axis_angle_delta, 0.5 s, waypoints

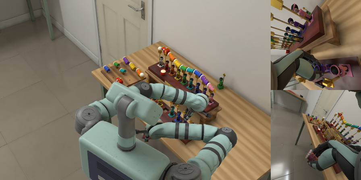R 297 108 140, -14 20 -97, 89 46 -3, 13, tips 13 26 104, 21 52 105, 5 52 105. L 563 40 92, -31 22 -93, -86 -49 16, 14, tips 12 -25 104, 20 -51 105, 6 -53 105. Base. Camera -549 -496 1381, 58 46 -67, 61 -80 -2

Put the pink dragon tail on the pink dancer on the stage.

right position: 0.0 0.0 0.0; gripper: 0.0; thumb: 0.1 1.0 -0.3; index: -0.1 -0.4 -0.1; middle: 0.0 -0.4 -0.2
left position: 0.0 0.0 -0.5; rotation: -0.50 -0.87 0.03 0.1; gripper: 0.0; thumb: 0.0 -0.8 -0.2; index: 0.0 0.2 -0.1; middle: -0.1 0.5 -0.1
base: 0.0 0.0 0.0
